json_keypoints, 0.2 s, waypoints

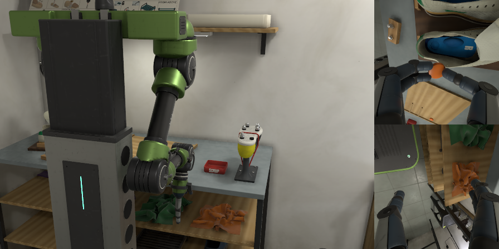R 181 -220 769, 37 0 -93, 93 0 37, 126, tips 0 -75 146, 12 74 147, -12 74 147. L 594 527 961, -20 -4 -98, 97 13 -21, 16, tips 0 18 128, 12 -15 129, -12 -16 129. Base. Camera -1051 -589 1498, 92 27 -29, 28 -96 1
{"right": {"points": [136.2, -219.7, 880.6, 113.2, -219.7, 742.0, 248.8, -219.9, 796.6], "thumb": [0.0, -74.9, 145.6], "index": [11.5, 73.7, 146.7], "middle": [-11.5, 73.7, 146.7]}, "left": {"points": [618.7, 531.3, 1078.9, 611.8, 529.1, 957.7, 576.6, 524.3, 965.3], "thumb": [0.0, 18.1, 127.8], "index": [11.5, -14.6, 129.0], "middle": [-11.5, -16.0, 129.0]}, "base": [0.0, 0.0, 0.000]}

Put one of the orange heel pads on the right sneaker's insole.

{"right": {"points": [136.1, -219.8, 880.6, 113.3, -219.8, 741.9, 248.8, -219.9, 796.6], "thumb": [0.0, -74.8, 145.6], "index": [11.5, 73.6, 146.8], "middle": [-11.5, 73.6, 146.8]}, "left": {"points": [615.5, 551.6, 1044.5, 600.9, 549.4, 924.9, 580.3, 545.8, 929.4], "thumb": [0.0, 2.1, 116.8], "index": [11.5, -5.2, 124.4], "middle": [-11.5, -7.1, 127.0]}, "base": [0.0, -0.1, 0.000]}
